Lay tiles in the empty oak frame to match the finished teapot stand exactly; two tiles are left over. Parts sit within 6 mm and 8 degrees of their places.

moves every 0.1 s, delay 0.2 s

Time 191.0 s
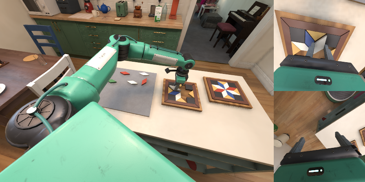C549 R653571239499600501421499562110e626510149 L570637371500600500523500597033e478561368 E538549

L498504500
hold
hold
hold
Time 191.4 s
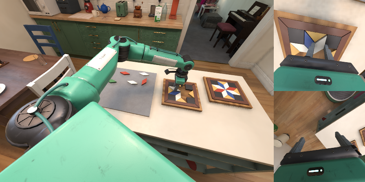C549 R653571239499600501421499562110e626510149 L569639371500600500523500597033e478562368 E538549

L498499500
L496499500
hold
L498499500500500500510
L499499500500500500507
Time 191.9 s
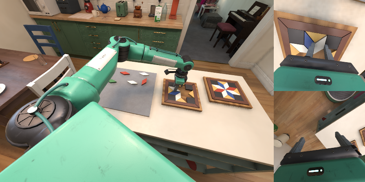C549 R653571239499600501421499562110e626510149 L569640371500600500523500597033e478562368 E538549

hold
hold
L498499500
hold
hold
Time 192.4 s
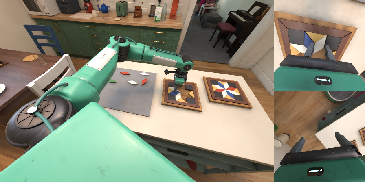C549 R653571239499600501421499562110e626510149 L569640371500600500523500597040e478562368 E538549

hold
L499493500
L497487500500500499504
L489482504500502499500
L479481510500504500500
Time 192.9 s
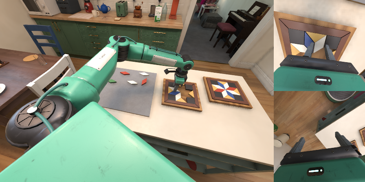C549 R653571239499600501421499562110e626510149 L569638371500600500523499597041e477562368 E538549

Re501499502 L469485515500505500500e474490505
L461491519500506500500
L455495522500506500500
L452497524500506500500
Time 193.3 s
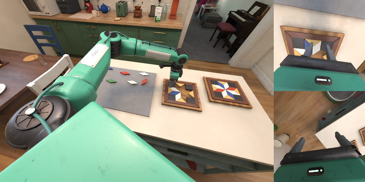C549 R653571239499600501421499562110e626510149 L559631376501600501529499596044e468558370 E538549

L451498525500506500500e458497500
L450499525500506501500
L450499524500505501500
L450500524500505500500
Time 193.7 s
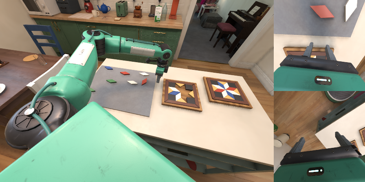C549 R653571239499600501421499562110e627510149 L541630385501600501537499593044e450557371 E538549

L450500525500506500500e462501493
L451499524500506500500e468499493
L451499524500506501500e470499492
L452499524500506501500e471501491
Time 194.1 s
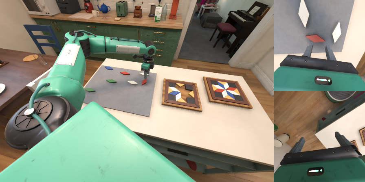C549 R653571239499600501421499562110e627510149 L517631398501600501546499589044e432557369 E538549

L452500524500505500500e472501490
L451500524500505500500
L454502522500506500500
L458504520500506500500
